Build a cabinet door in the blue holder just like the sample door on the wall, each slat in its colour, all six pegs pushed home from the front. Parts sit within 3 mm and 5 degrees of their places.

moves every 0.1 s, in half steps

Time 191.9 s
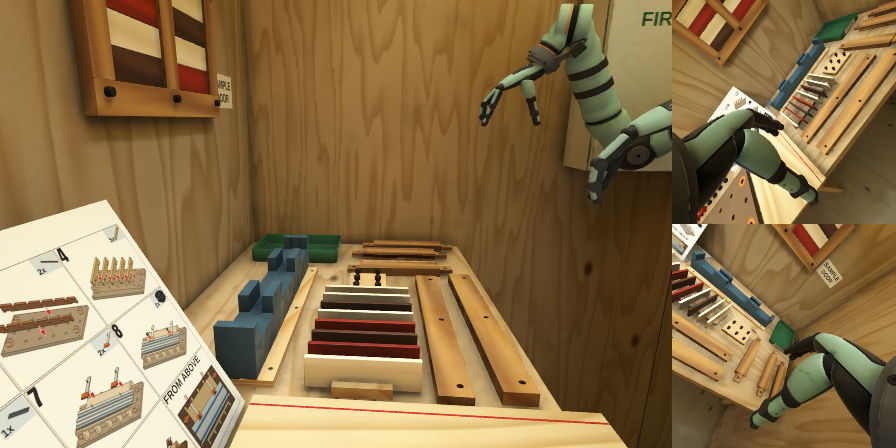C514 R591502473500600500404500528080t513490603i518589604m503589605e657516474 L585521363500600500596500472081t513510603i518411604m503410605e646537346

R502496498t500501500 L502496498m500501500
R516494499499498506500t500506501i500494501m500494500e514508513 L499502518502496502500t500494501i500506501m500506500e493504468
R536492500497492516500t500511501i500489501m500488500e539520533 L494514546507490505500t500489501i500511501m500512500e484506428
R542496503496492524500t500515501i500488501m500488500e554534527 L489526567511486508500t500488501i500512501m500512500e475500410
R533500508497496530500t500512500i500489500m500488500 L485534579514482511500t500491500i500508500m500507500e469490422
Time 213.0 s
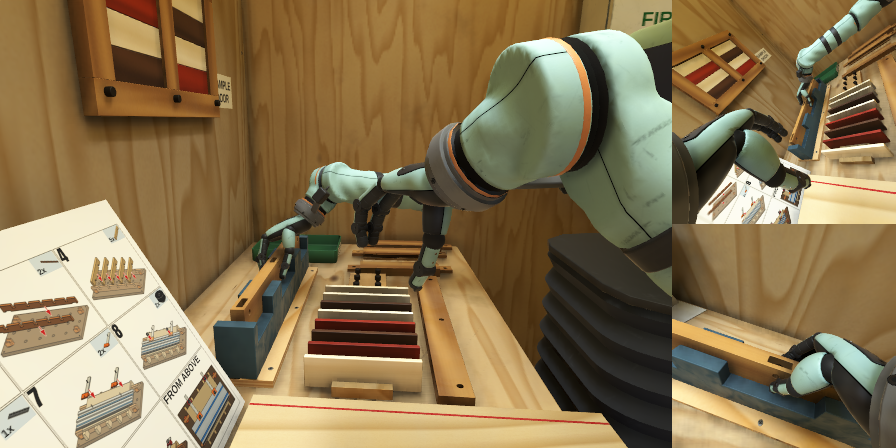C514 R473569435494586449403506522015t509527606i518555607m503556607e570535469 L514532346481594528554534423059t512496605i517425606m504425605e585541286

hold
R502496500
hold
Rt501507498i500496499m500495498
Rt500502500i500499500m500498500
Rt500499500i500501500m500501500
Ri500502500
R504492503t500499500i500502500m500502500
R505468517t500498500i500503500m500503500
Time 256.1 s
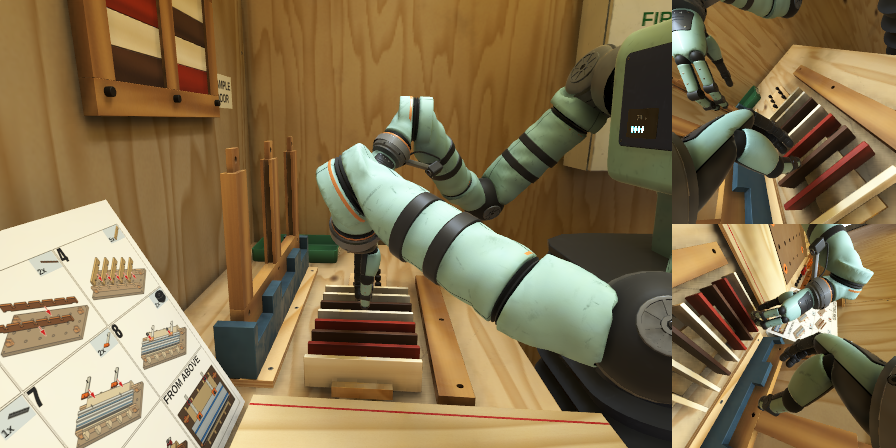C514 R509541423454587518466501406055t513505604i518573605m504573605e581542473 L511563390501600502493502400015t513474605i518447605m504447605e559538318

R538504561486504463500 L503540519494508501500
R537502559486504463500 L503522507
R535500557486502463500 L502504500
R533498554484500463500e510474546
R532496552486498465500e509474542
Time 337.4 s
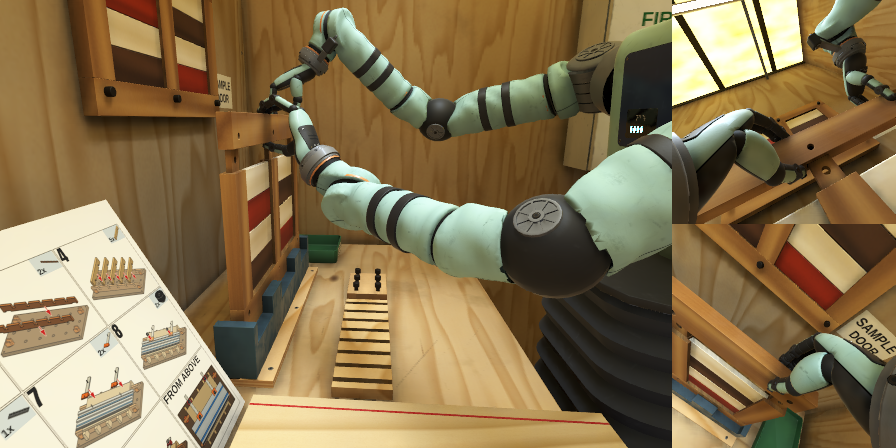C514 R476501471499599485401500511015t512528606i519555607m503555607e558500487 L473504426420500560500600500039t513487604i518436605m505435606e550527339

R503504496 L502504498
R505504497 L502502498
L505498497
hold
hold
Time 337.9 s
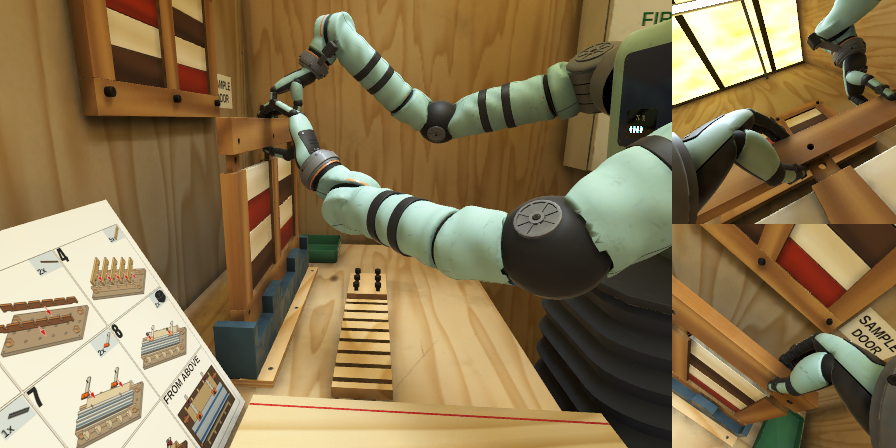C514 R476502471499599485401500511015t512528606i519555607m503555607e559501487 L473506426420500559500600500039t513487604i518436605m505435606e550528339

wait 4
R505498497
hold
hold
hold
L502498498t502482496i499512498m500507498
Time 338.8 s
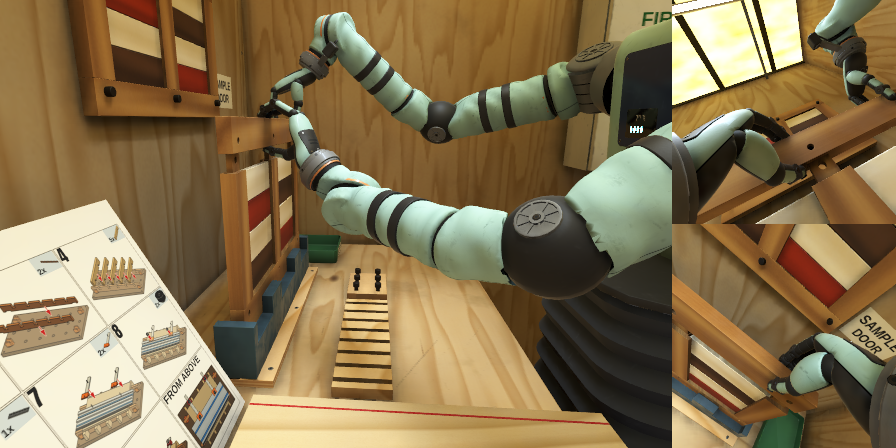C514 R476502471499599485401500511015t512528606i519555607m503555607e559502487 L473506426420500559500600500039t513487604i518436605m505435606e550528339

L502500498t499500500i500501500m500501500
R502496498 L505502497t500501500i500499500m500499500
L505502497t501500500i500498500m500498500
L505500497t500499500i500497500m500497500
L505500495t500500499i500497500m500496500
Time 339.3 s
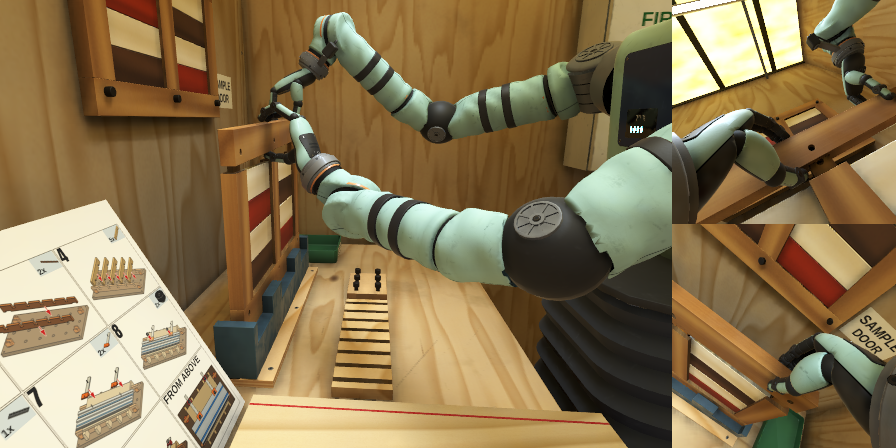C514 R476502471499599485401500511015t512528606i519555607m503555607e559502487 L474507426420500560500600501046t513491605i518433605m505433606e550528340

L510498491t500506500i500492500m500493500
L514496488t499504500i500495500m499496500
L519496485
L523498482t499499500
R503498496 L537500474498502500500t500498500
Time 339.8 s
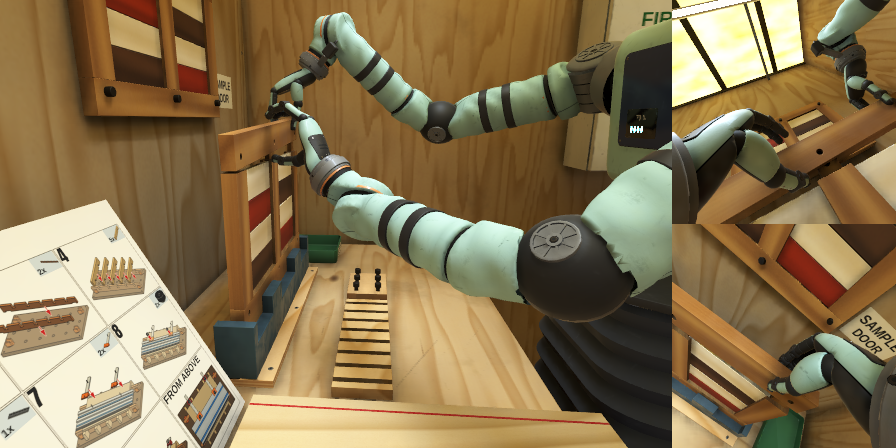C514 R476503471499599485401500511015t512528606i519555607m503555607e559502487 L478508423420500560501600500054t513495604i518428606m504428606e552531335

R503502496 L550506468494502497500t500498500m500500499
R505506497 L553520475485506491500t500498500
R505508497 L551534488476510486500
R502508498 L551546500470512483500
R502508498 L551552509469512481500
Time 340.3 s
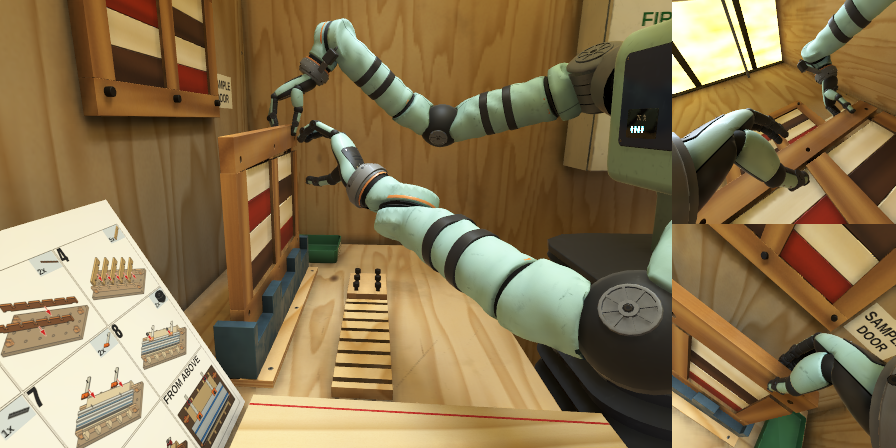C514 R476506471499599485401500511015t512528606i519555607m503555607e560504487 L492518420426522563512597480053t513493604i518428606m504428605e560540323

R502508498 L552554517470512483500
R502508498 L551556523470512483500e482480473
R503506496 L548558526468510482500e463462478
R503504496 L546560528469510481500e461458489
L543558532467510480500
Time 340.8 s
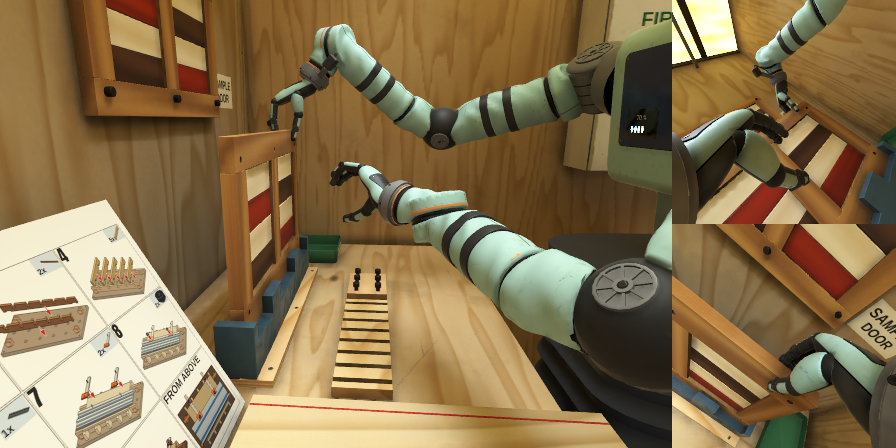C514 R476508471498599485401500511014t512528606i519555607m503555607e560505487 L504534426437549560523586455052t513493604i518428606m504428605e556535318

L541556533467508480500
L537554533469506481500
L533550534469508481500
L531548534467508480500
L529544531467506480500e463446549
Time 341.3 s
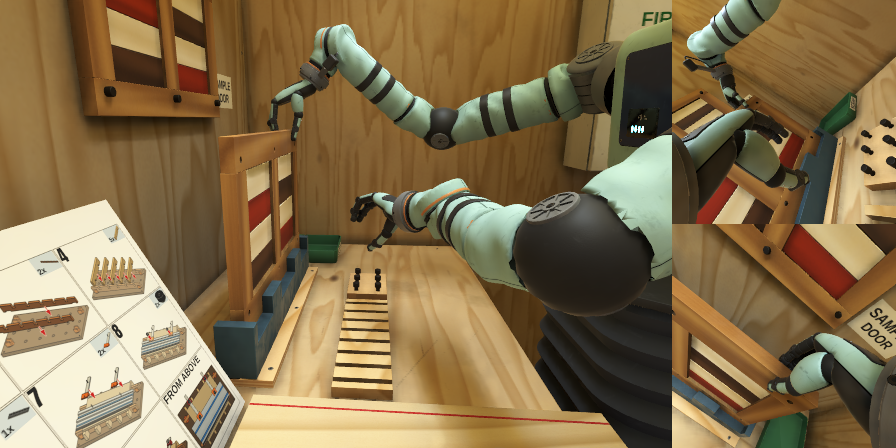C514 R476508471498599485401500511014t512528606i519555607m503555607e560505487 L515552437453577543533561428052t513493604i518428606m504428605e547525326

L527540531467504478500e466444555
L523538530467504478500e474448560
L521534530469504479500e477448563
L517530529469504479500
L514526527469506479500
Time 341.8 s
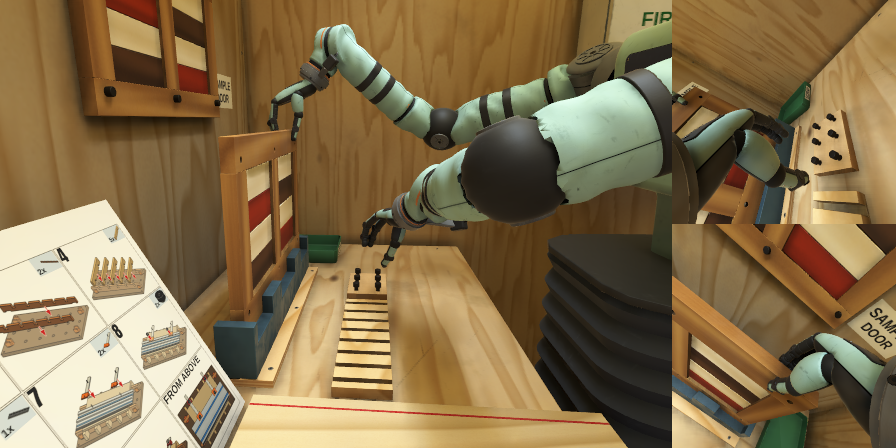C514 R476508471498599485401500511014t512528606i519555607m503555607e560505487 L521563445471594518539529413052t513493604i518428606m504428605e541512342

L512522524469504479500
L510518522469504479500
L507516519471504481500
L504520515480502486500
L504524511489500492500
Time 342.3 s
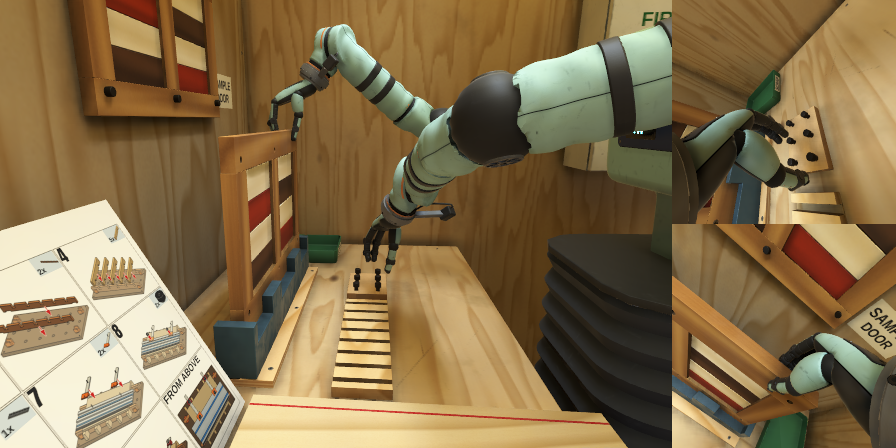C514 R476508471498599485401500511014t512528606i519555607m503555607e560505487 L523570450487599496539501408052t513493604i518428606m504428605e543501360

L503516505
hold
hold
hold
Rt499505499i500495499m500495499 Lt500494500i500505500m500505500
Rt501500500i500499500m500499500 Lt500489500i500511500m500511500
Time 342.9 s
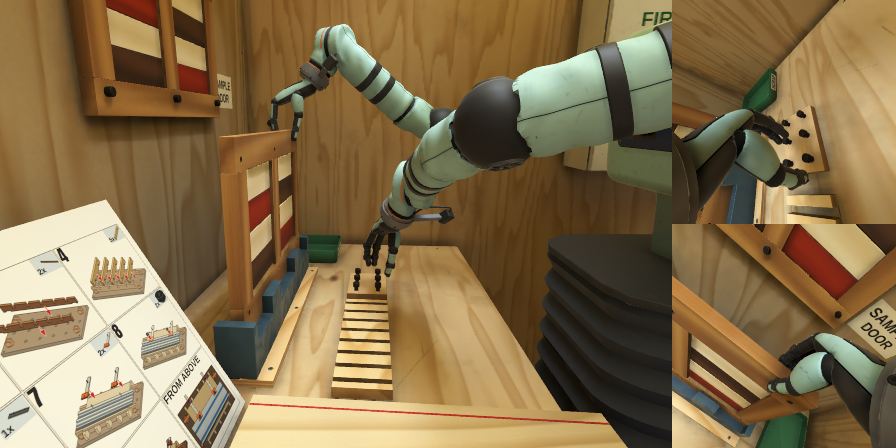C514 R476508471498599485401500511016t512526606i519555607m503555607e560505487 L523572450487599495539500408047t513490604i518431606m504431605e544502362

Rt500499500i500501500m500501500 Lt500488500i500511500m500512500
Ri500502500m500502500 Lt500493500i500508500
Rt500499500i500503500m500503500 Lt501492499i500506499m500502500
Rt500498500i500503500m500503500 Lt500501500i500503500m500501500
Rt500492498i499506499m500506498 Lt500499500i500501500
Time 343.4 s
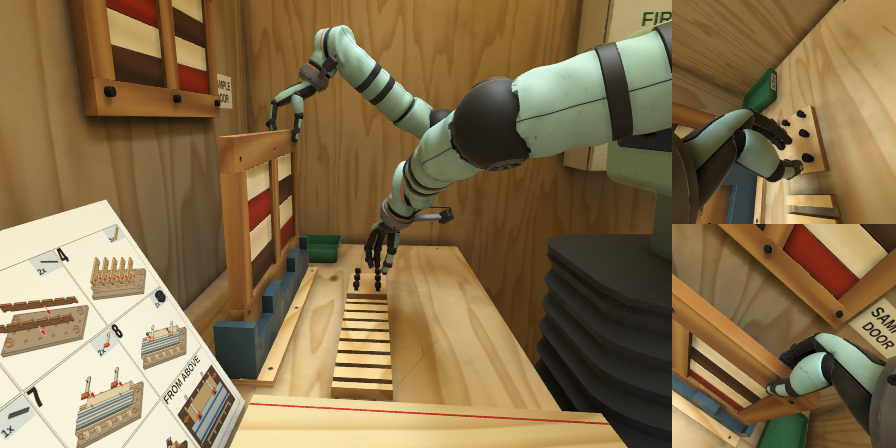C514 R476508471499599485401500511021t512524607i519558607m503558608e560506487 L523572450487599495539500408025t513479604i518442605m504440605e544502362

Rt500491498i499506499m500506498 Lt501489497i500508498m500505499
Rt501494498i499503499m501503498 Lt500499500i500501500m500502500
Rt501498499i500499499m501499499 Lt500496499i500504499m500501500
Lt501488497i499508498m500504499
Ri500499500 Lt500499500i500501500m500501500
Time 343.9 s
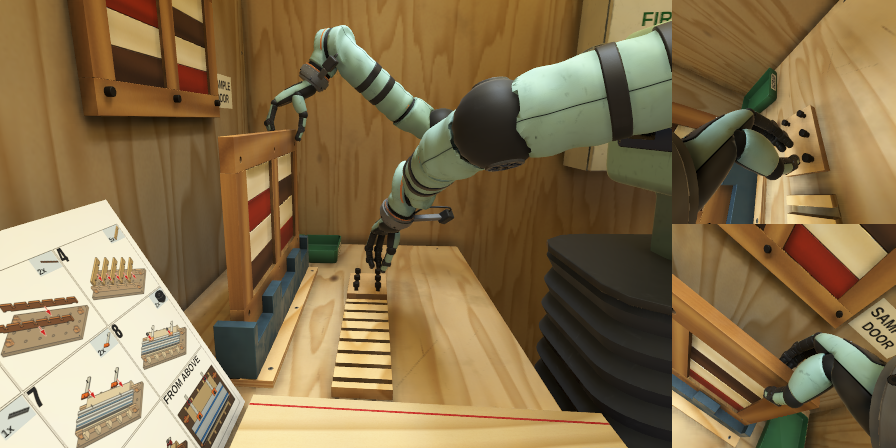C514 R476508471499599485401500511031t513517604i518561605m504561605e560506487 L523572450487599495539500408009t514470602i517450603m504445604e544502362

Lt499506502i500495502m500499501
hold
hold
Li500499500
L501504496
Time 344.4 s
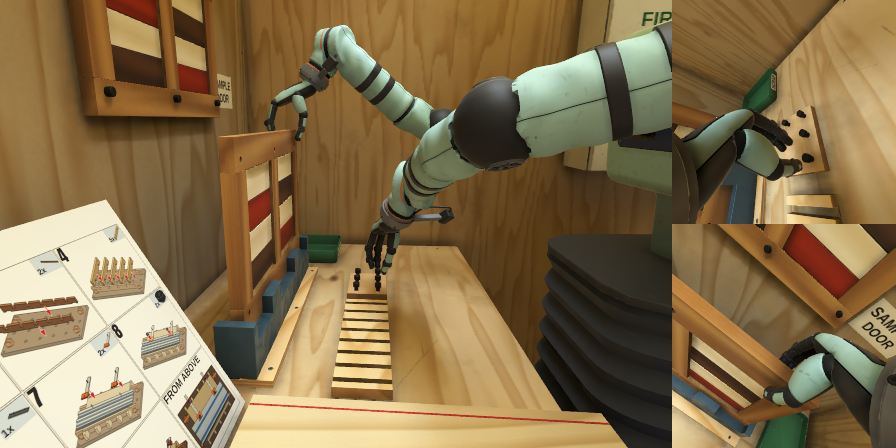C514 R476508471499599485401500511031t513517604i518561605m504561605e560506487 L523572450487599495539500408022t513478605i517444606m504443605e544502362

L501518496
L501526496
L501528496
L502524498
L502518498
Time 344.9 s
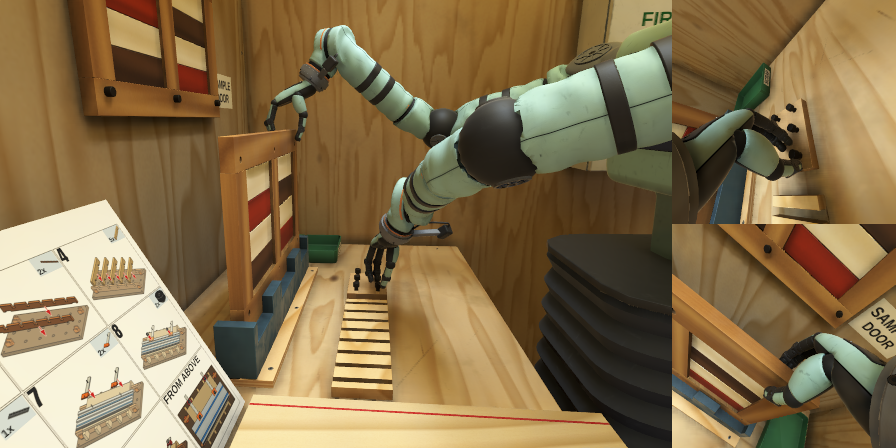C514 R476508471499599485401500511031t513517604i518561605m504561605e560506487 L522580450487599495539500408022t512478605i517444606m504443605e546507363

L501510496500500500500
hold
hold
L502498498
hold
hold
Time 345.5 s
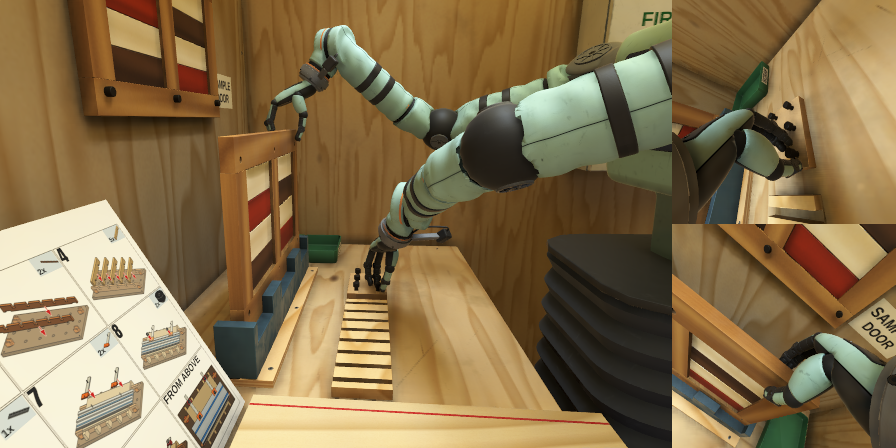C514 R476508471499599485401500511031t513517604i518561605m504561605e560506487 L522581450488599495539500408022t512478605i517444606m504443605e547508364

Lt500494500i500506500m500505500
hold
L503496496t500494500i500507500m500506500
Lt500498499i500502499m500501499
Lt501494498i500505498m500502499
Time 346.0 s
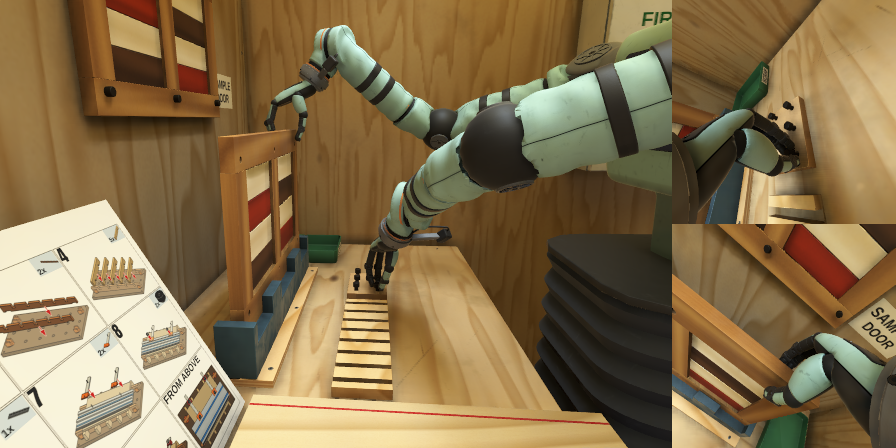C514 R476508471499599485401500511031t513517604i518561605m504561605e560506487 L522581450488599495539500408009t513472604i518451605m504449605e547508364

Lt501491497i500506498m500503499
Lt500493499i500505499
Lt500495499
hold
Lt500495498
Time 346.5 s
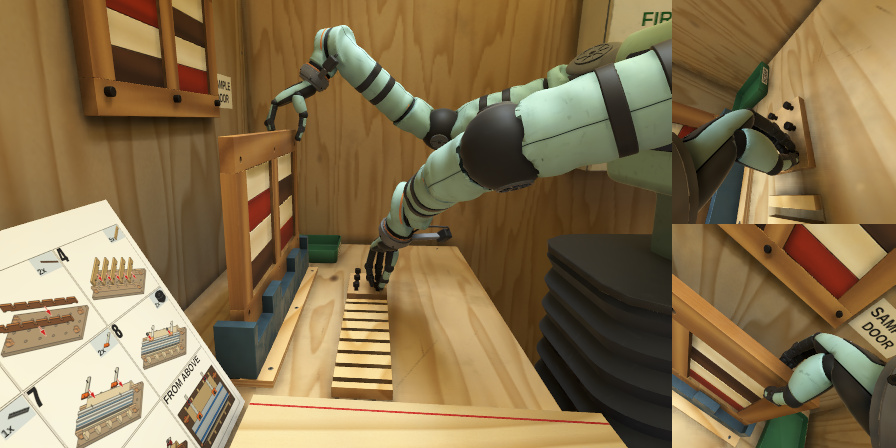C514 R476508471499599485401500511031t513517604i518561605m504561605e560506487 L522581450488599495539500408006t513470604i518453605m504450605e547508364

Lm500503499
Lt500494498
R502492498t500502500i500497500m500498500 L502494498
R504462503t500504500i500496500m500496500 L503478496
R507436505500498500500t499500500i500499500m499500500 L503464496500502500500
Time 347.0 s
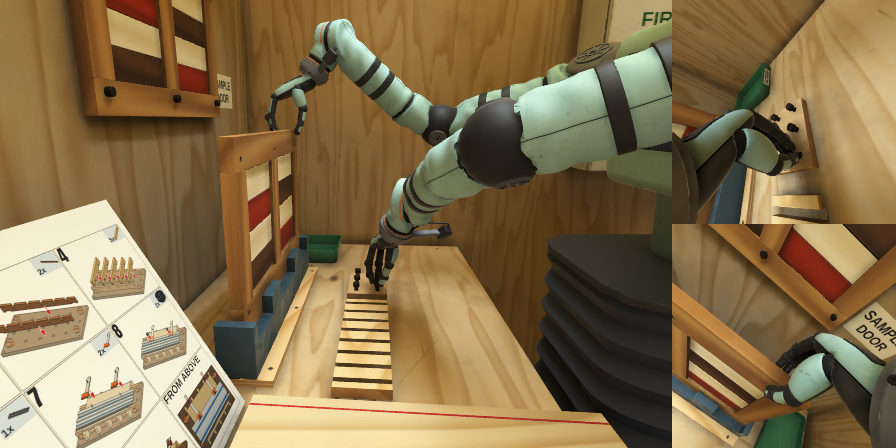C514 R476503472499599485401500510026t513520604i518558605m504559605e560504487 L522578450488599495539500408005t513469604i518454605m504450605e546507363

R526448502505486505500t500506499i500496499m500498500 L499462494498506500500
R547476500509472510500t500501500i500498500 L496466489496514501500m500504498
R559504500510466512500t500505499i500496499 L491470482491524503500t499497499
R563524499510464512500t501513497i500491498m500496499 L486472475489532502500t499500500i500499500m500503498
R566540495510464510500t500500501i500499500m500499500e549558523 L483474469491534503500m500503499
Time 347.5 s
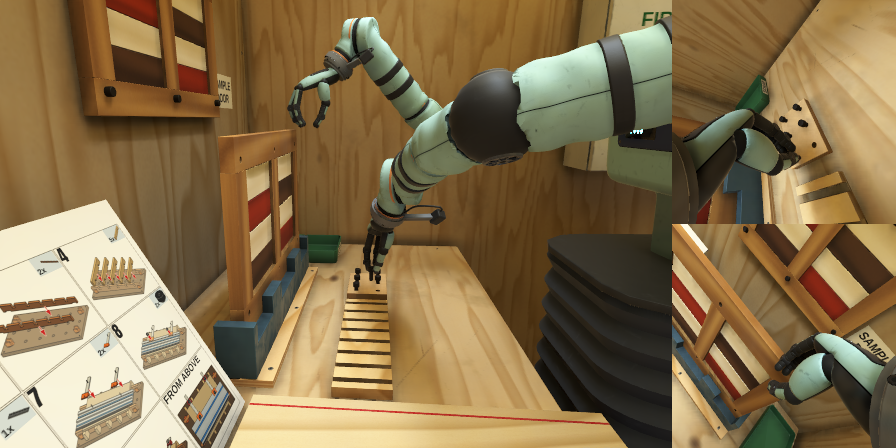C514 R489503473492599492402491483012t513528603i518551604m504556605e567508494 L519570446484598491519494402004t513469604i518456604m503450605e542500360

R566554493511464508500t501506499i500497499m500497499e552564517 L480474464493536505500t499499500
R566568491511464506500t499493502i500506502m500501501e559568512 L479476458493538505500t499497499
R566578491511462504500i500505501e562568506 L479480454495538507500t499495499i500501500
R564582493512462502500e563566501 L478484452496536510500i500502500
R562590492510462502500e564566495 L476486447496536511500t500495498m501504498
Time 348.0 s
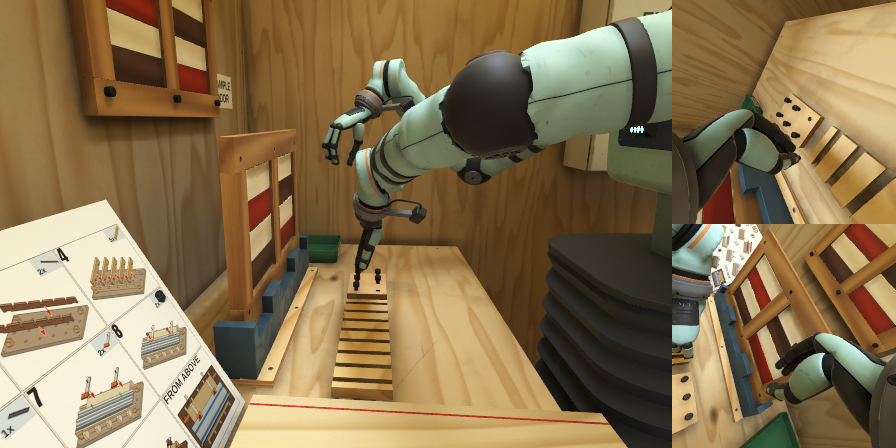C514 R506523471487599500414489450021t512522605i518557605m504556605e584526497 L512566434474596494485490402003t513468604i518456604m503450605e538498349

R558594492510462502500e565562489 L475488443498536514500t499495498
R554594491510462500500e560554482 L476490441499534516500t499496499m500505498
R550592492511462498500e554546481 L474494439501532518500i500501499
R546590494509462497500e546540479 L474496437500530522500
R538586494509462497500e536532480 L475498435502528527500t499496499
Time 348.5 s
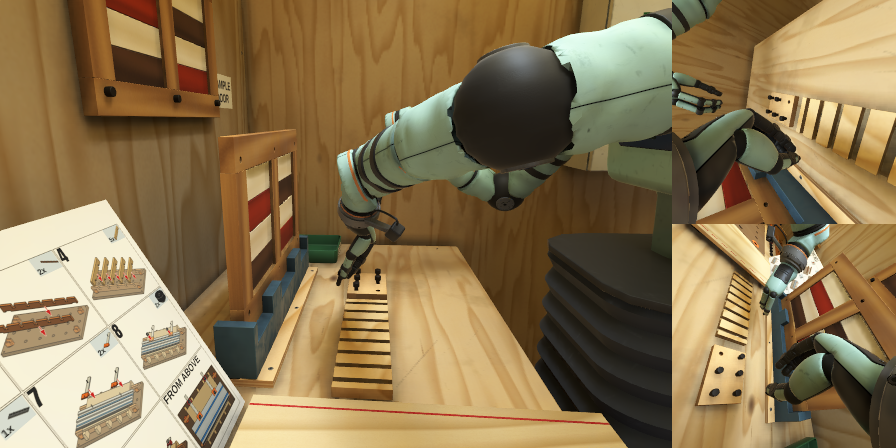C514 R520550470486599504438494422022t512522605i518557605m504557605e600541493 L504564418456590505458484411002t513469604i518457603m503450605e536499333

R531580495509462497500e525524482 L474500437502526527500t499498499i500499501m501504499
R525572496507464497500e515516486 L474502439501522529500t498499499i500498501m501503499
R519566497507466497500e504510487 L476504441503518533500
R511560498507474497500e501510484 L479504444502516535500
R507550497504486499500e499512482 L480504448500514536500
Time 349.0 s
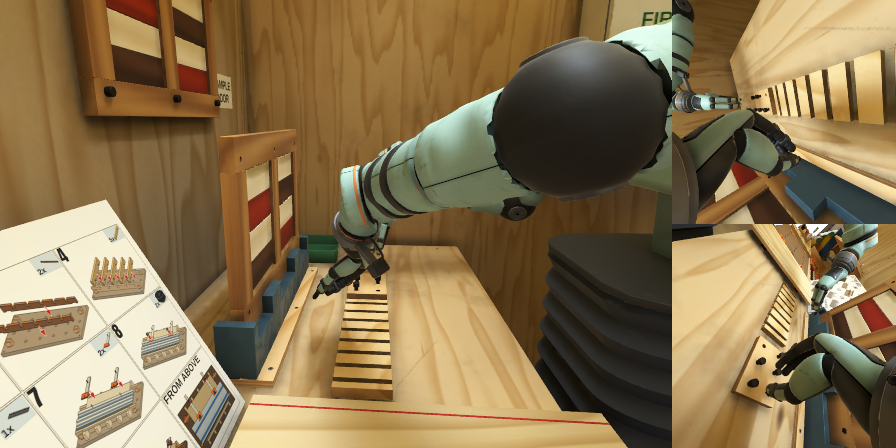C514 R524568470487599505463500407022t512522605i518557605m504557605e605546488 L497565404435574516449472419005t512470604i518456604m504450605e538501316

R504528499502494498500 L480506452500510536500
L481506454500508536500
R502496498500500500500 L483504459498506538500
L484504465496506538500
L485506469496504538500t500496499
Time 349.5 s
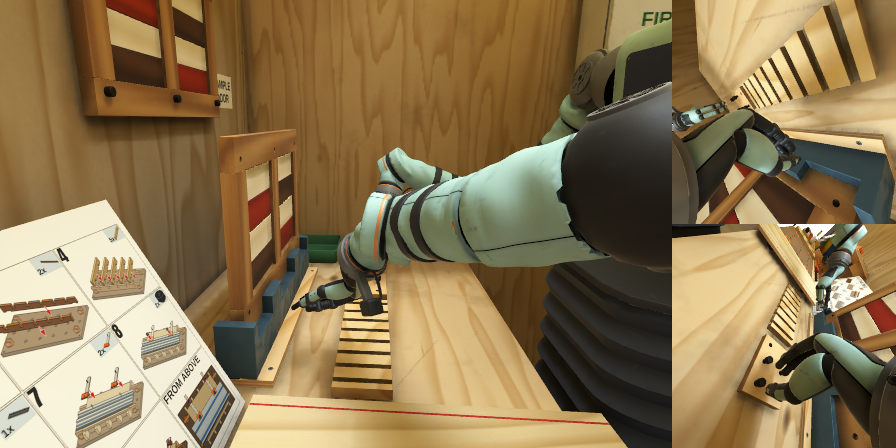C514 R525572470488599506466501406022t512522605i518557605m504557605e605547487 L490566392413545521456452424005t512470604i518455604m504450605e543508304

R500498500 L485506471496502538500t500495499i500501500
L486504475495502540500t500494499
L488504478493500539500i500502499m500504498
L489502482491498539500t500494498m500505498
L490502486491498539500t500496499i500501500m500504498
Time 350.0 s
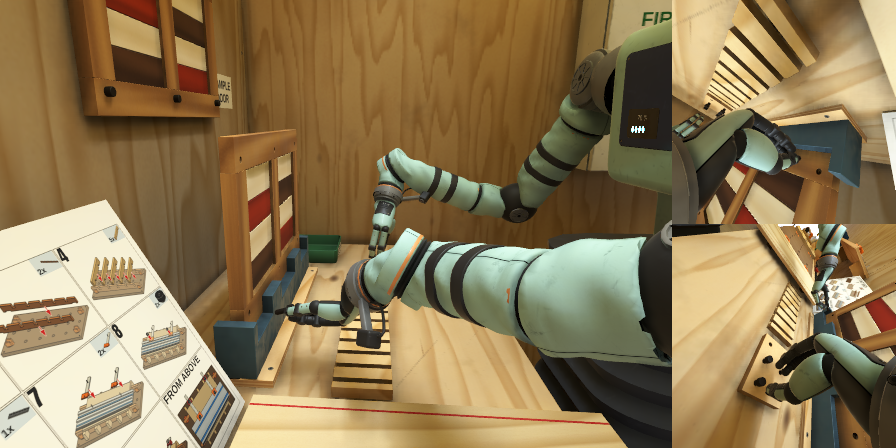C514 R525572470488599506465501406022t512522605i518557605m504557605e605547487 L486567386403513520476434429002t513468604i518457603m504450605e553522299

L490502488492498537500t500497499i500499500
L489502492490498535500t499498500i500499501
L484500497491498527500
L478498500495498517500t499498499m500503499
L486498502499500508500i500499500e506514513
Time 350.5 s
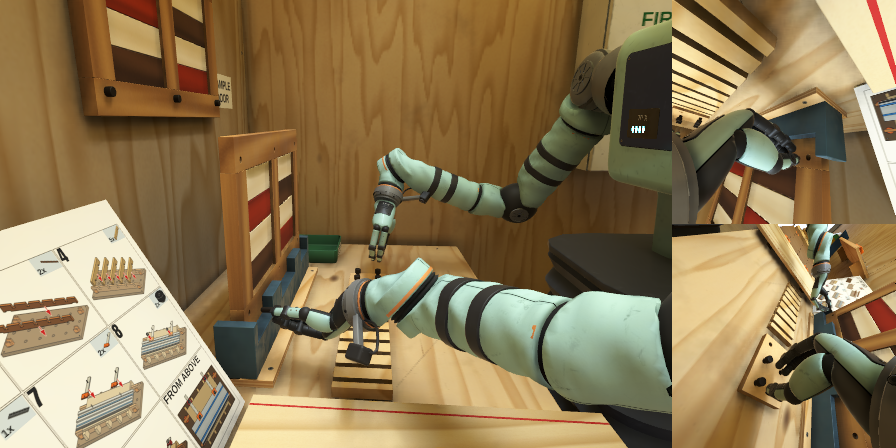C514 R525572470488599506465501406022t512522605i518557605m504557605e605547487 L481567385402491519494426434004t513470604i518456605m504450605e559532302

L496498499t500499499
Li500498501m500502500
Lt500497499i500499500
Lt500495499i500502499m500503499
Li500502499
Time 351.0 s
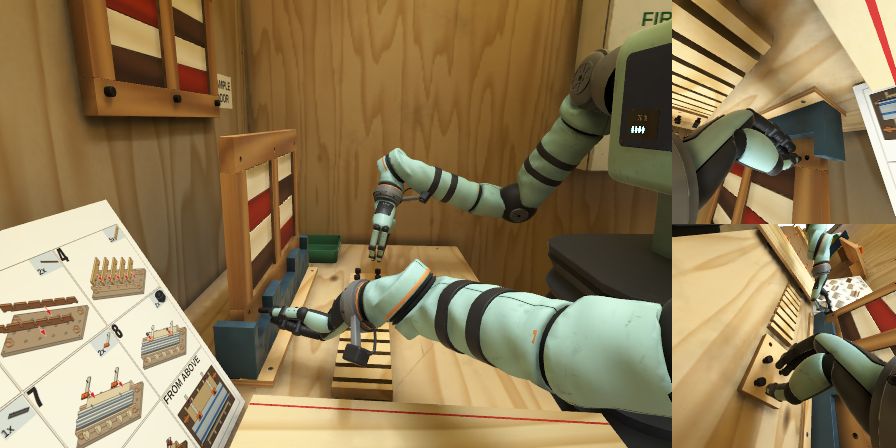C514 R525572470488599506465501406022t512522605i518557605m504557605e605547487 L481567385402491520494426434003t513469604i518456604m503450606e559533303

Lt499497499
R500498502 L500498502i500499500
Lt499499500
Lm500502499
R502496498 L502496498t499497499m500503498
